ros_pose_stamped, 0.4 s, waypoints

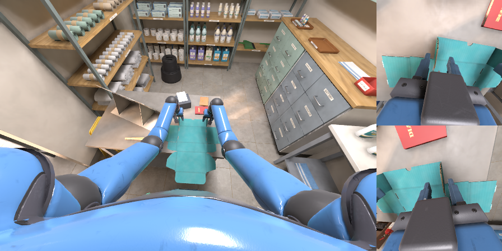R 663 -107 69, 16 14 -98, 0 -99 -14, 44. L 665 107 68, 15 -14 -98, 0 -99 14, 44. Base. Camera 100 4 856, 54 3 -84, 6 -100 0
right_pose: {position: {x: 0.6632, y: -0.1068, z: 0.0694}, orientation: {x: -0.995, y: 0.005, z: -0.078, w: 0.069}}
right_gripper: {position: 0.0442}
left_pose: {position: {x: 0.6646, y: 0.1069, z: 0.0685}, orientation: {x: 0.995, y: 0.003, z: 0.077, w: 0.068}}
left_gripper: {position: 0.0443}
base: {forward: 0.0000, left: 0.0000, turn_left: 0.000}

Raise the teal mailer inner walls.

right_pose: {position: {x: 0.6328, y: -0.1118, z: 0.0700}, orientation: {x: -0.995, y: 0.005, z: -0.078, w: 0.069}}
left_pose: {position: {x: 0.6336, y: 0.1119, z: 0.0696}, orientation: {x: 0.995, y: 0.003, z: 0.077, w: 0.068}}
base: {forward: 0.0000, left: 0.0001, turn_left: 0.000}
